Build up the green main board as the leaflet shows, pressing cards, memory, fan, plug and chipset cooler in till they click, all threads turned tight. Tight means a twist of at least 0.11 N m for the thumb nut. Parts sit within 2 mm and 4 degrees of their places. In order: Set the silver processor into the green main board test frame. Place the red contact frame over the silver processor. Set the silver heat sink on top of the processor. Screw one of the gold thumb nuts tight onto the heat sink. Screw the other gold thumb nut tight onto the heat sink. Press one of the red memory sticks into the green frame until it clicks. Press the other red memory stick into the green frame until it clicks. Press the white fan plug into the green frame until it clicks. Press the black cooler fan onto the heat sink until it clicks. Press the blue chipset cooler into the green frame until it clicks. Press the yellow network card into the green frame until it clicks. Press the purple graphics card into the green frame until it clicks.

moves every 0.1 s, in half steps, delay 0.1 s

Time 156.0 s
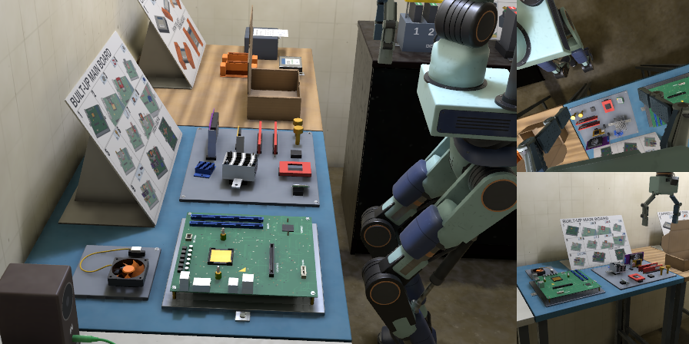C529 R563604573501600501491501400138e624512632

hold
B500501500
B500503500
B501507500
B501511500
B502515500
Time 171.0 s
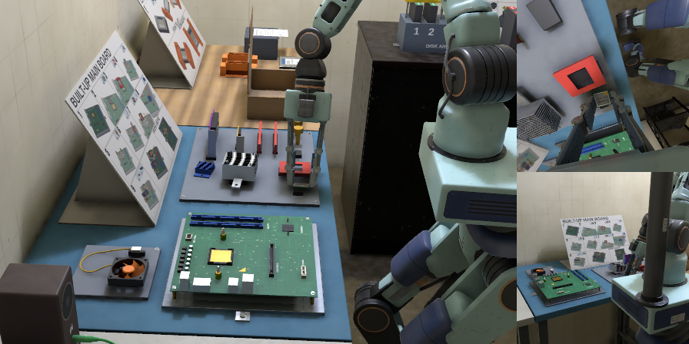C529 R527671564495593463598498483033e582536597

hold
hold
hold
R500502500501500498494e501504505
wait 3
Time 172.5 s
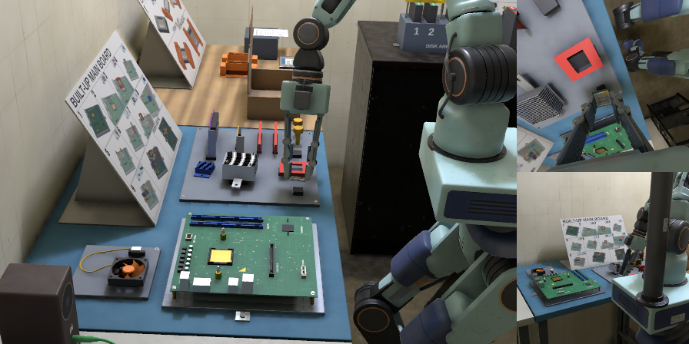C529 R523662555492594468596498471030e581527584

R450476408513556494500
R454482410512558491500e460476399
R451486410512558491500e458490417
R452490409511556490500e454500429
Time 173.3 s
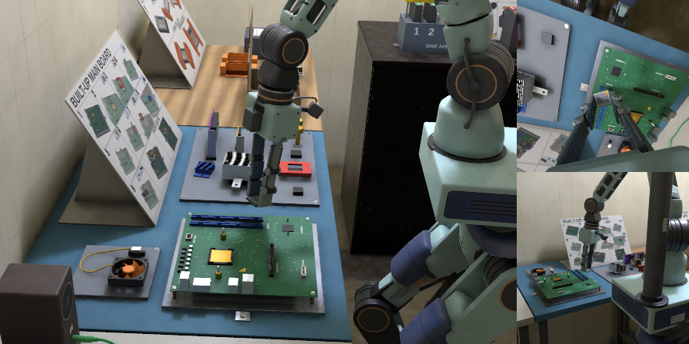C529 R501655515490599495542500409030e558526553

R450506408503556488500e386594535
R455508415502550489500e386614539
R461516428500536493500e397624536
R468526444499520497500e417624530
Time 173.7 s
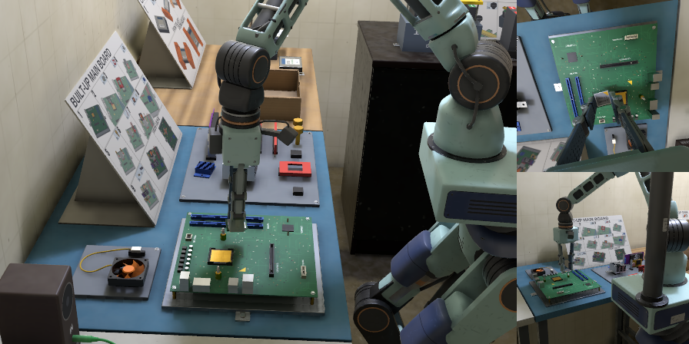C529 R491657496499600501504501400030e533549560

R481530465498510499500e443600522
R492530486e470562515
R499522497e488528509
hold
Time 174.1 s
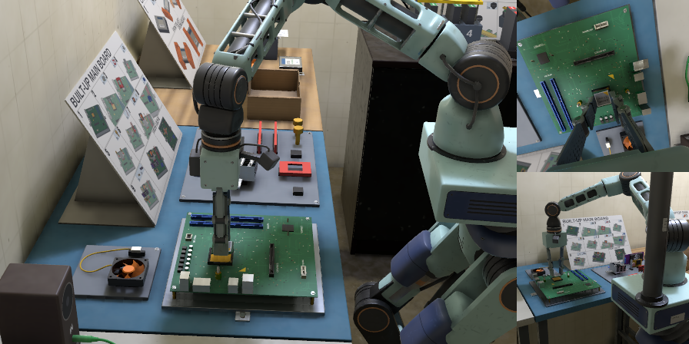C529 R487663489500600500498500400030e525565563

R502502501
hold
hold
hold
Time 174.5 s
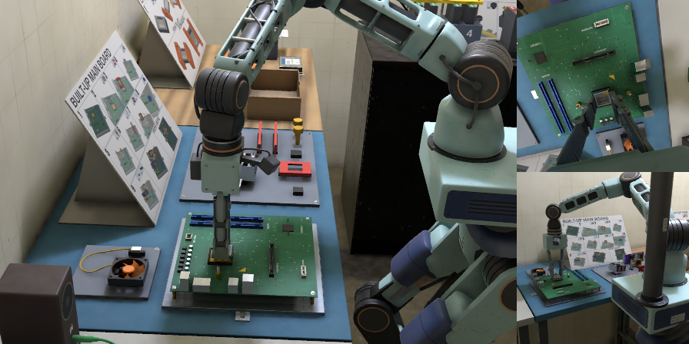C529 R488664490500600500498500400030e525565563

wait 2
R500502500
R497504501
R496506502
R496504502
R497504501
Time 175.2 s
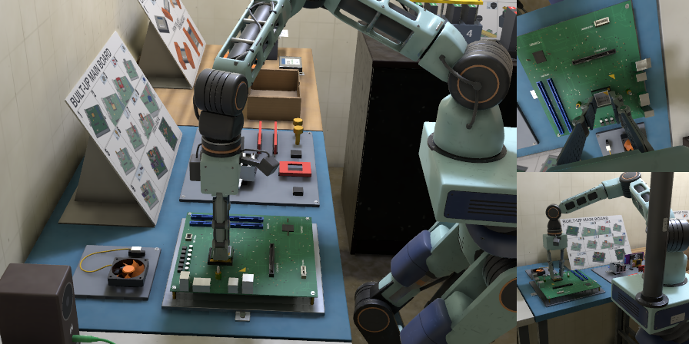C529 R487664490500600500498500400030e525565563

R498504499
R500504500
R500504500
R500504500
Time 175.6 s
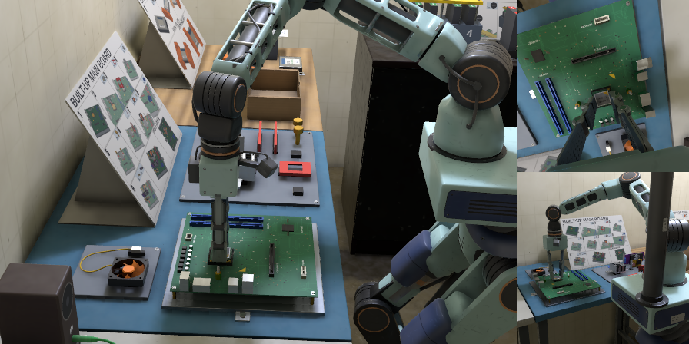C529 R487665490500600500498500400030e525566563

R500506500e496510502
R500506500
R500500500
hold
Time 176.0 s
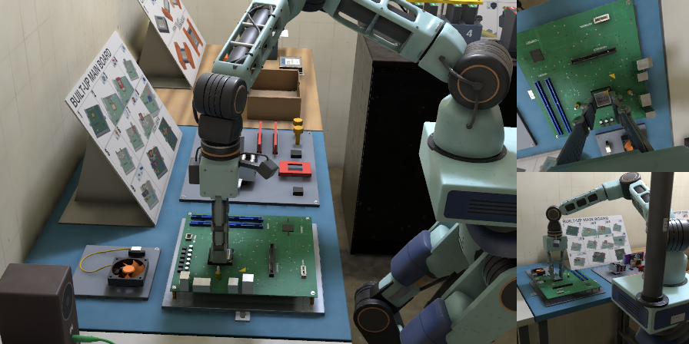C529 R487666490500600500498500400030e524567564

hold
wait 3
R500500500500500500509
hold
hold
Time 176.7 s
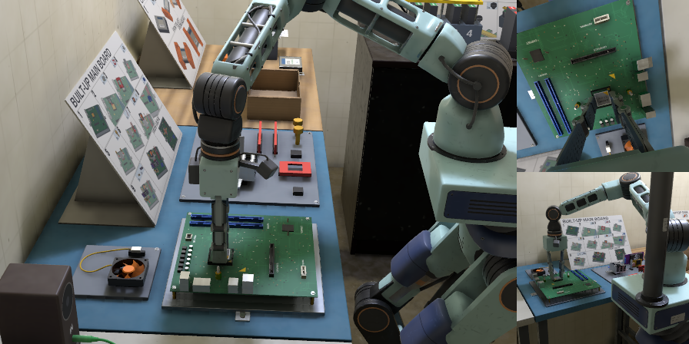C529 R487666490500600500498500400039e524567563

hold
hold
hold
R501480505
R505462515500500500531
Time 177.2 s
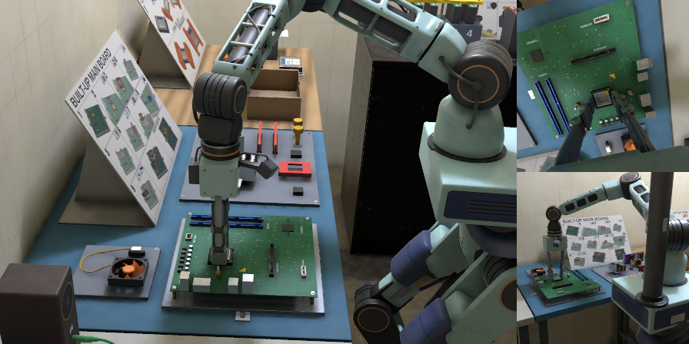C529 R487665490500600500498500400039e524567563

R519452539
R528452566
R535460586
R538472592
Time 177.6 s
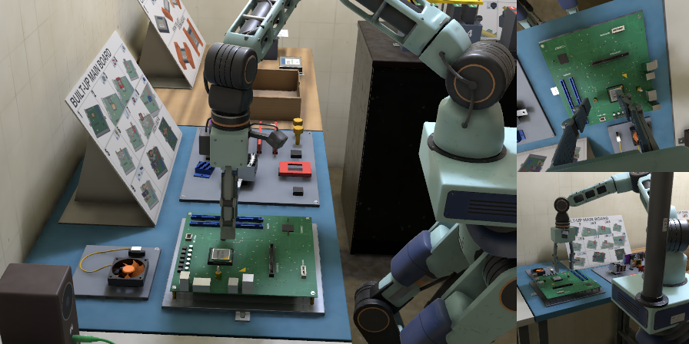C529 R492655503499600500498500400071e534557576

R539480595
R541484599
R542490597e569484571
R541492599e573490569
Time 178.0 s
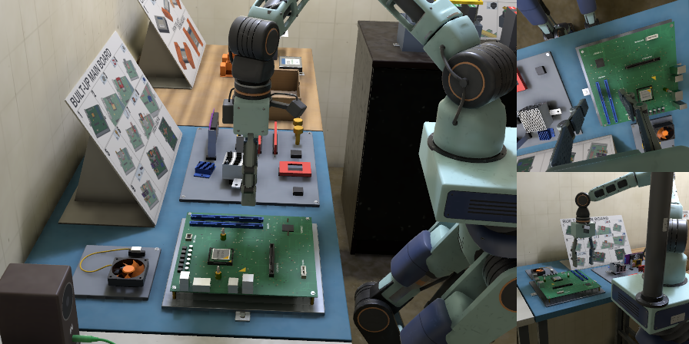C529 R501651524499600500498500400070e549552592

R540496598e577492562
R540498598e580494557
R541502596e582498553
R541506599e584502550
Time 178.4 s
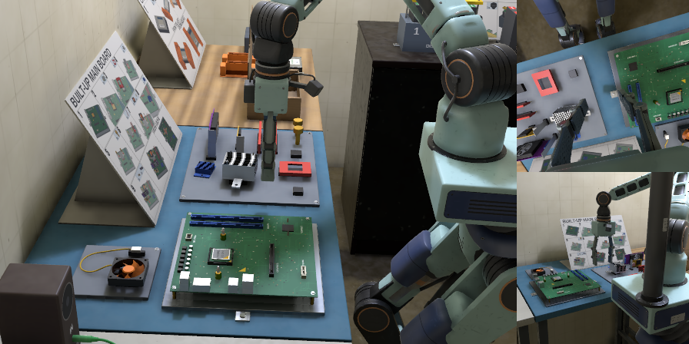C529 R510651545500600500498500400070e567550605

R541508596e585506546
R540512598e583510540
R540520598e582512535
R539526591502500501500e576516529
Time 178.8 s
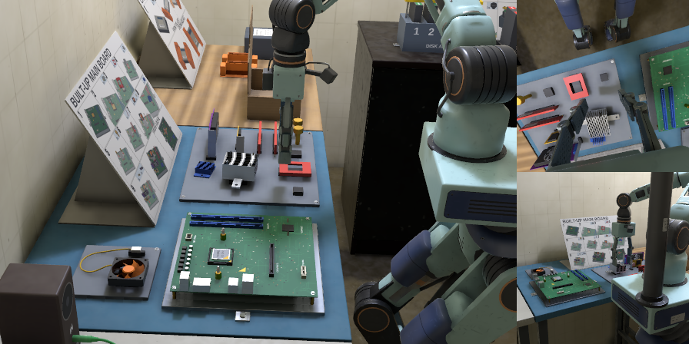C529 R519653566500600500498500400070e586553614

R532536575e557520525
R525542556e531524518
R512540530
R503532511
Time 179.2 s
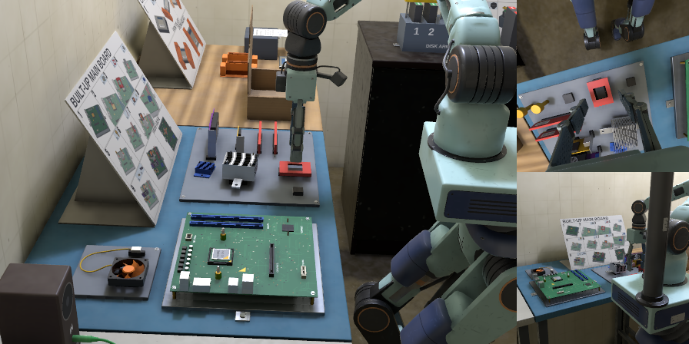C529 R524661578500600500498500400070e595557618

R500518500
hold
hold
hold
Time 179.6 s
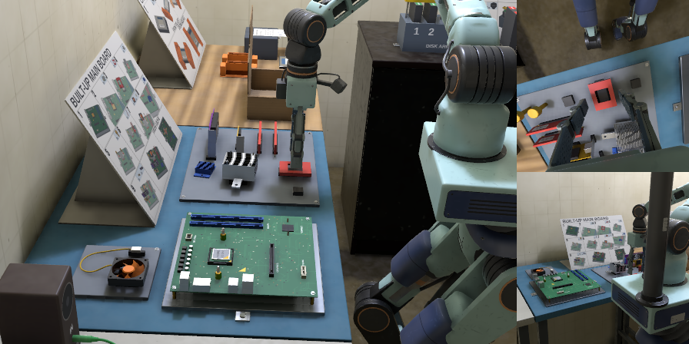C529 R525664579500600500498500400070e594558619

hold
R500514500
R500526500501500498500
R498528499
R498522499
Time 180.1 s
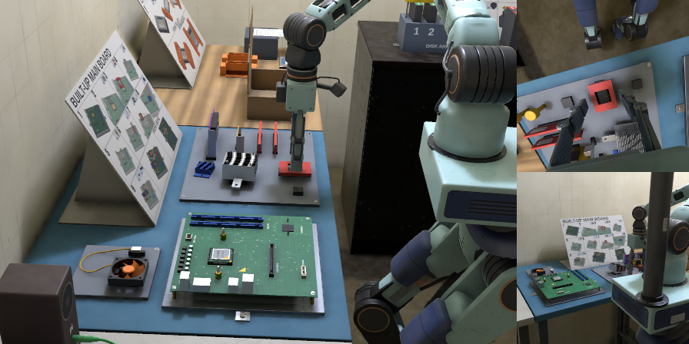C529 R525667579500600500498500400070e592559620

R500512500
hold
hold
R500500500502500501479
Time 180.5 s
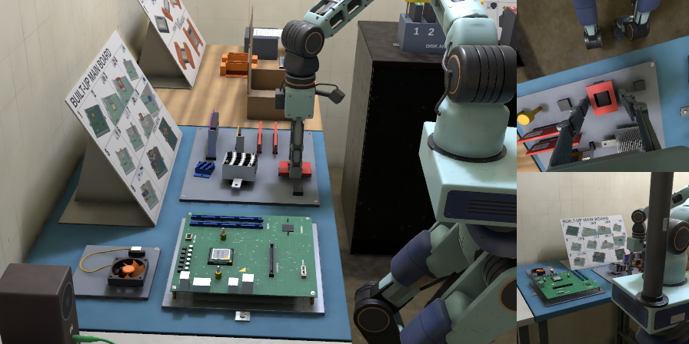C529 R524670579500600501498501400070e591561620

hold
hold
hold
hold
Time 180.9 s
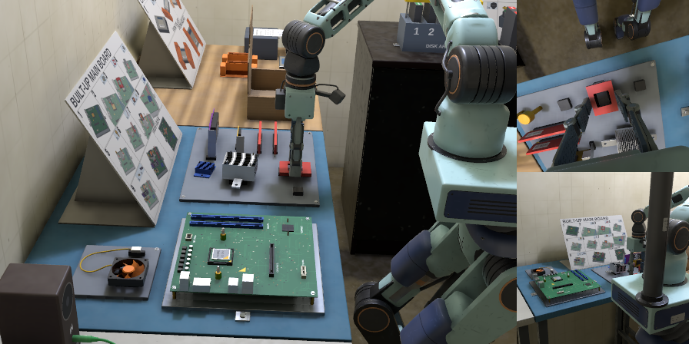C529 R524670579500600501498501400053e590560620

hold
R500500500500500500495
hold
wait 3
R500486500
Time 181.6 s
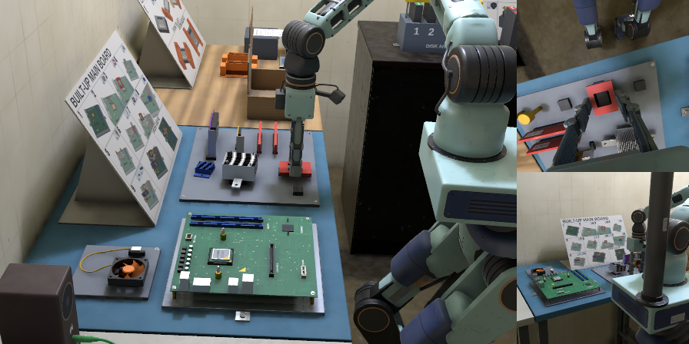C529 R524670579500600501498501400053e590560620

R497470493
R488456470
R476450442498500499500
R466454420e444482476
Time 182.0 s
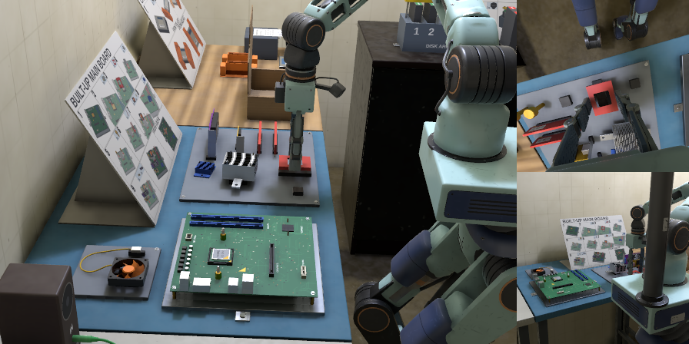C529 R523663574500600501498501400053e588555616

R461464409e429488472
R456474402e418488463
R458480398e413490458
R458484398e415494454
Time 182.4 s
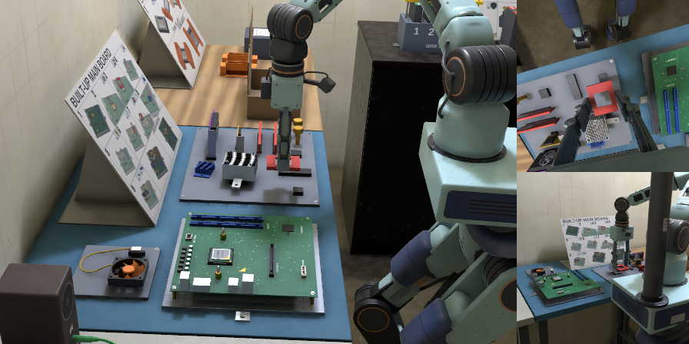C529 R515656557500600501498501400053e575553611

R459488401e418498449
R459490401e421502446
R458492398e422506440
R458496398e424510436
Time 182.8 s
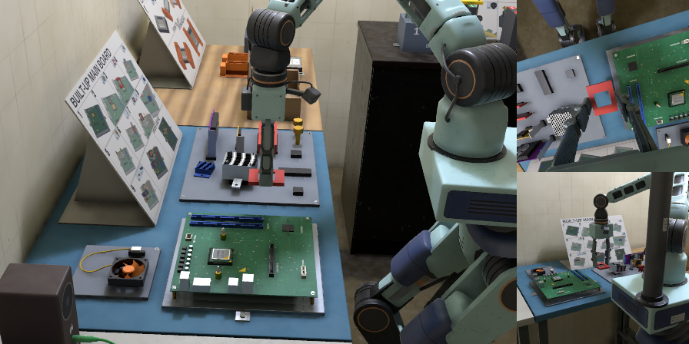C529 R505652533500600501498501400053e552553596

R458500398
R458502398
R458506398
R458512403
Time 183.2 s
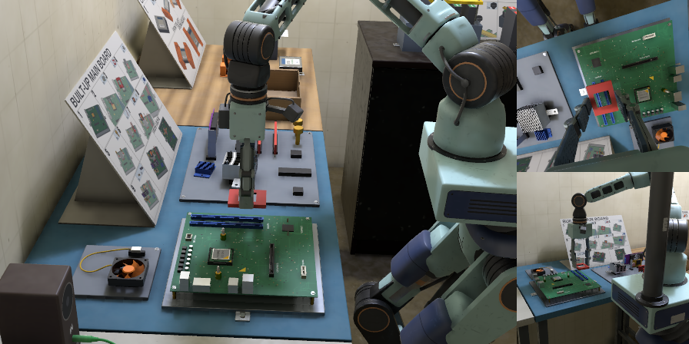C529 R497652513500600501498501400053e540555583

R460518407
R467526422
R476534446e468536460
R488534474e480530483
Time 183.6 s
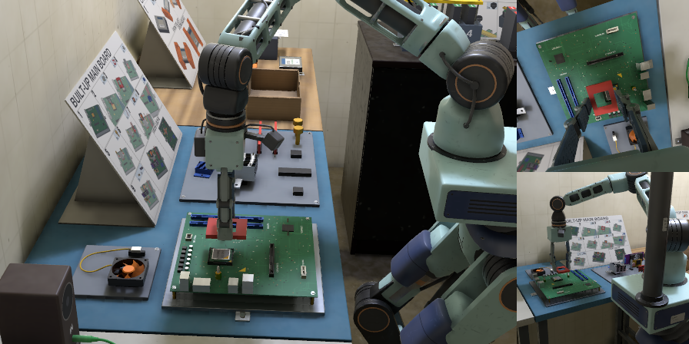C529 R488656493500600501498501400053e528561566

R497530493e490518497
R500516500e496508502
Re499502502
hold
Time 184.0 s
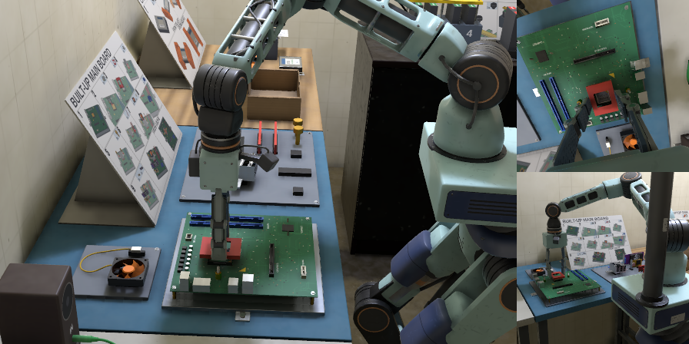C529 R487662490499600500498500400053e525566564

hold
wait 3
R500504500
R500508500
R500510500
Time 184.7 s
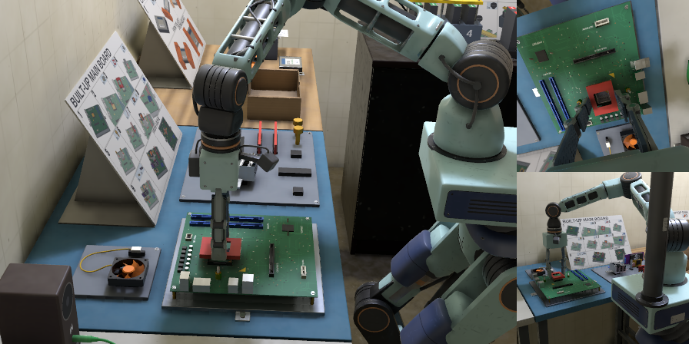C529 R487663490499600500498500400053e525566564

R500510500
R501508498
R501508498
R500508500
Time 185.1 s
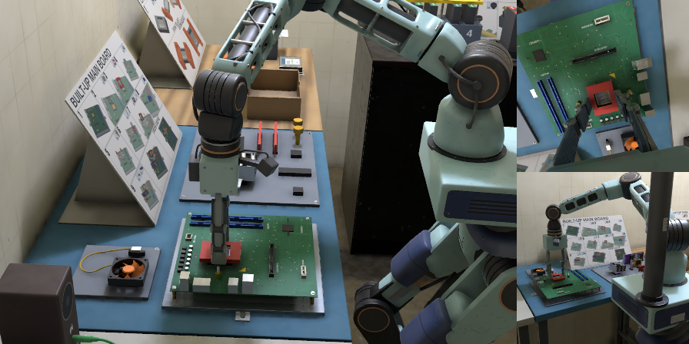C529 R487665490499600500498500400053e524567564

R500508500
R500508500
R500508500
R500506500
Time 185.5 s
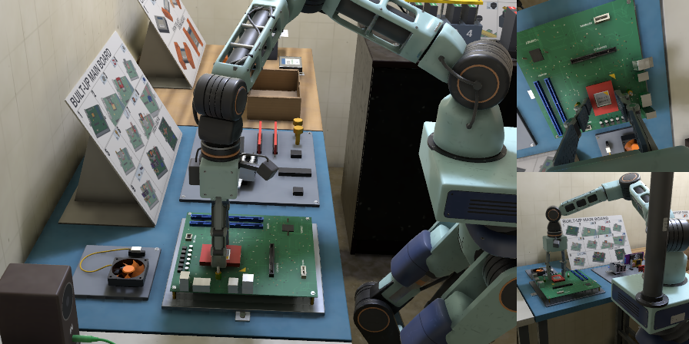C529 R487666490499600500498500400053e524567563

R500500500
hold
hold
hold
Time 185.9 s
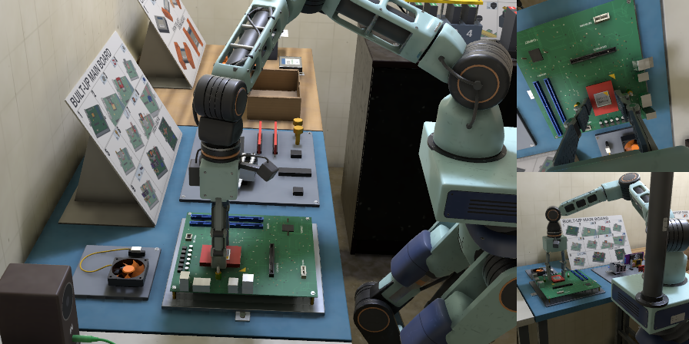C529 R487666490499600501498501400053e524567563

hold
hold
R500500500500500500511
hold
hold
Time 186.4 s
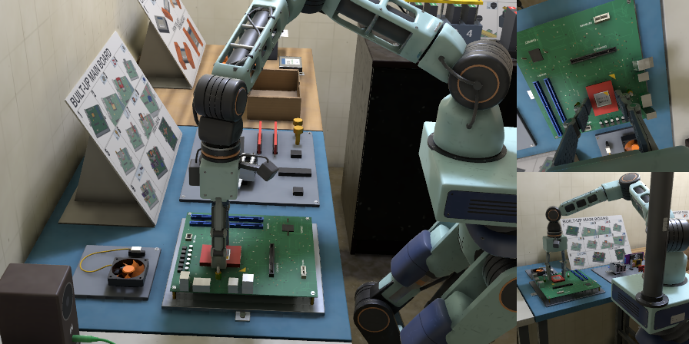C529 R487666490499600500498500400064e524567563

hold
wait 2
R501482503
R500462512500500500514
R503448539
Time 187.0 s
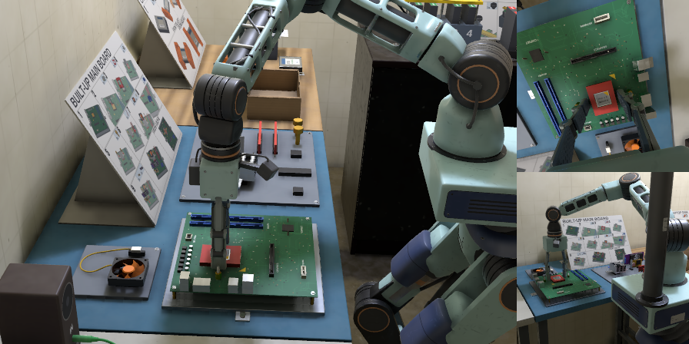C529 R487665490499600500498500400064e524567564

R505448566498502499500
R509456587498504499500
R508464596500504500500
R508470600501504498500
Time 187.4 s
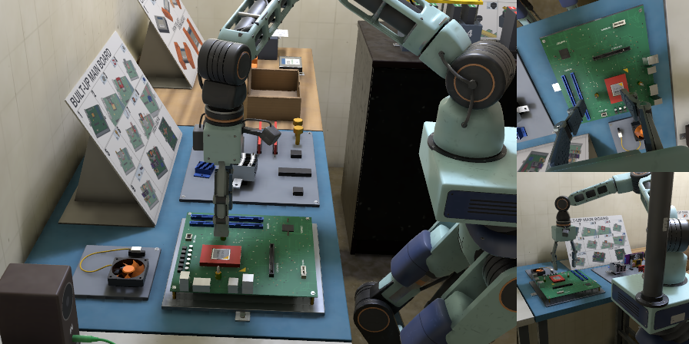C529 R488654505499600500496500400078e535558579

R508476600501506498500e552486566
R509482603501506498500e554490565
R509484603501504498500e557492561
R508486605501504498500e558492555
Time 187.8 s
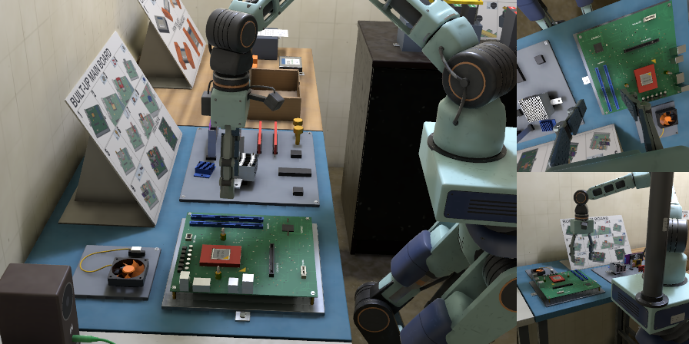C529 R490649524499600500493500400078e544555590

R508490605500506500500e558496551
R509494603502506501500e558500548
R510498604503506499500
R509504603501504498500
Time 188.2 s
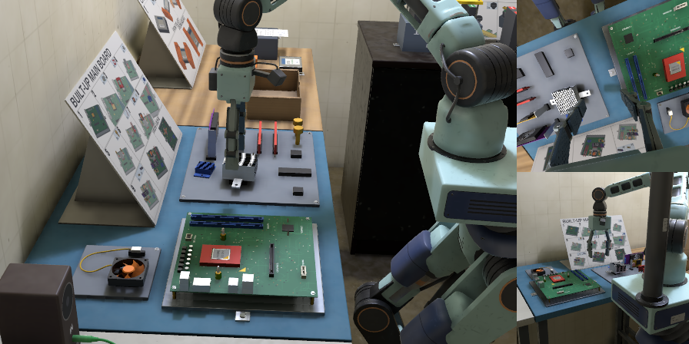C529 R492647550499600500489500401078e560555604

R507512597500504500500
R508522581
R505532559
R502534532
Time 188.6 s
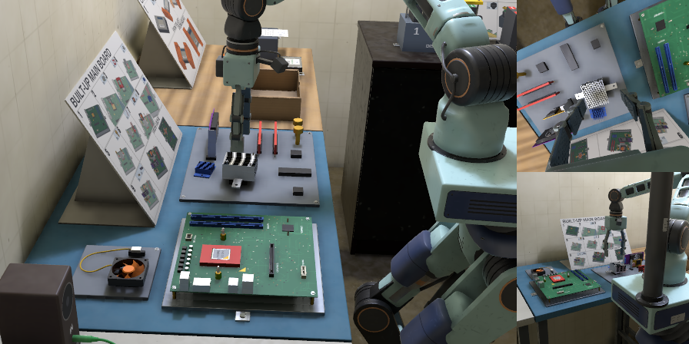C529 R494650569500600499486499401078e568558611

R501528510
R500516500
hold
hold
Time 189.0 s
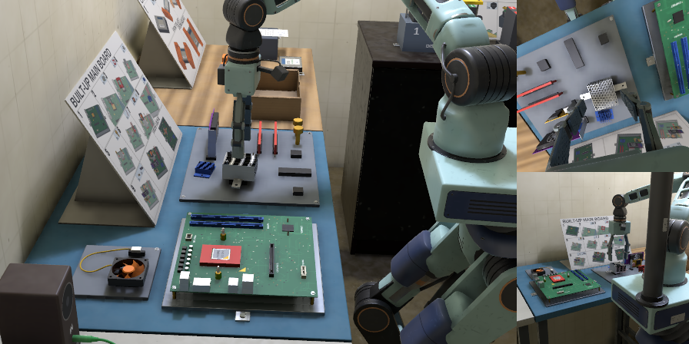C529 R494655572500600500486500401078e568559611

hold
R501500498
hold
hold
hold
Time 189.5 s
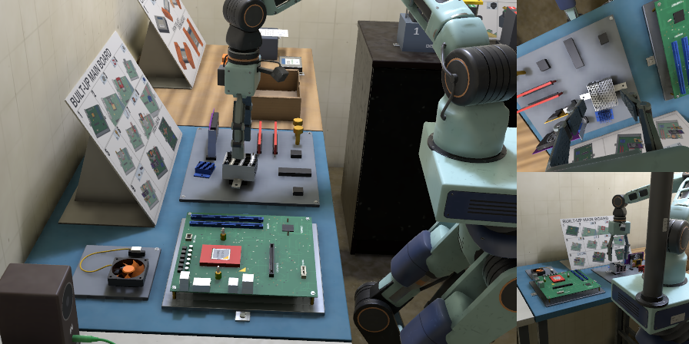C529 R494655571500600500486500401078e568559611

R498514499501498498500
R497528498503494499500e487518506
R497536498
R500538500
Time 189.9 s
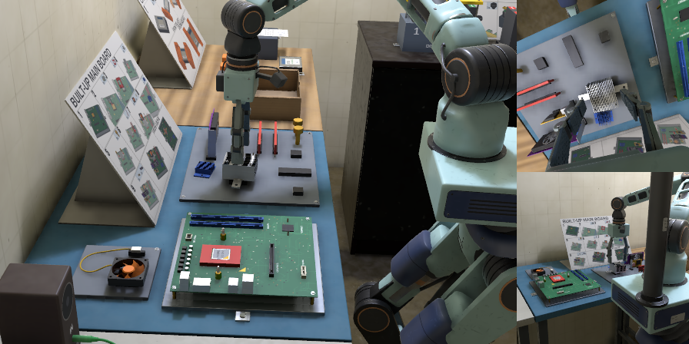C529 R494659571500600501489501401078e566561612

R500532500
R500522500
R500512500
R500504500
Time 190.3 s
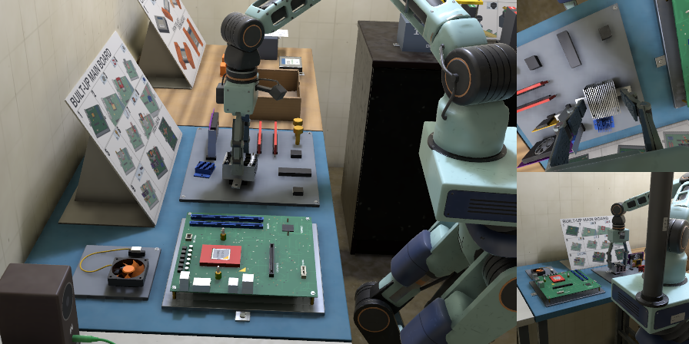C529 R494665571500600501489501401078e564564612

hold
R500498500500500500476
hold
hold
